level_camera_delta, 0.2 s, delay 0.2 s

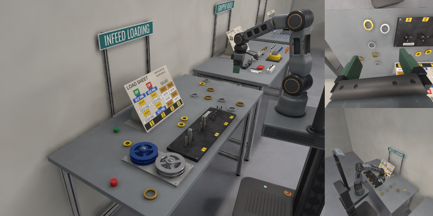R 467 545 1508, 0 100 0, -42 0 -91, 94. Base. Camera 824, -1 48 88, 100 1 0

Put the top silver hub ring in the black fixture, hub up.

B510500510
